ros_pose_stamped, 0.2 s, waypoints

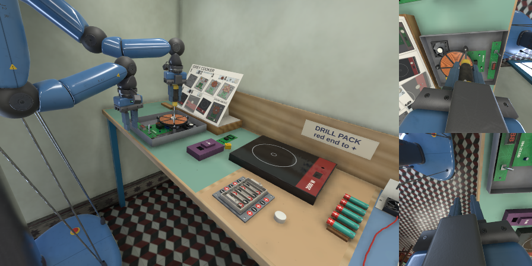R 349 -138 972, 0 0 -100, 99 15 0, 24. L 588 -96 1044, 0 0 -100, -97 24 0, 30. Base. Camera 80 -840 1295, 61 67 -43, 76 -65 7
right_pose: {position: {x: 0.3494, y: -0.1381, z: 0.9720}, orientation: {x: 0.654, y: 0.757, z: 0.001, w: 0.002}}
right_gripper: {position: 0.0240}
left_pose: {position: {x: 0.5878, y: -0.0955, z: 1.0440}, orientation: {x: 0.616, y: -0.788, z: -0.002, w: 0.001}}
left_gripper: {position: 0.0300}
base: {forward: 0.0000, left: 0.0000, turn_left: 0.000}

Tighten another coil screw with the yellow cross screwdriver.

right_pose: {position: {x: 0.3498, y: -0.1382, z: 0.9716}, orientation: {x: 0.654, y: 0.757, z: 0.001, w: 0.002}}
left_pose: {position: {x: 0.5866, y: -0.0959, z: 1.0435}, orientation: {x: 0.791, y: -0.611, z: -0.002, w: -0.001}}
left_gripper: {position: 0.0002}
base: {forward: 0.0001, left: 0.0000, turn_left: 0.000}
